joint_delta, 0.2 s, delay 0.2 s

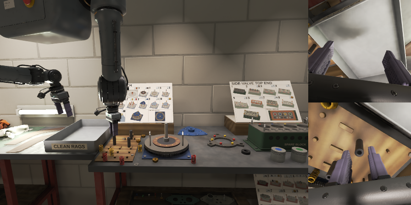R joints -5 3 -37 88 7 -82 63, 318 -37 77, 0 0 -100, 54 84 0, 33. L joints -47 11 -11 136 1 -77 -2, 203 199 207, 19 -6 -98, 28 96 0, 94. Torso joints 671. Base. Camera -474 -597 419, 92 35 -18, 35 -94 -2

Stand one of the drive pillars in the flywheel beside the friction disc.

R510496508439456554536467 L500499500500500500500500 B500500500
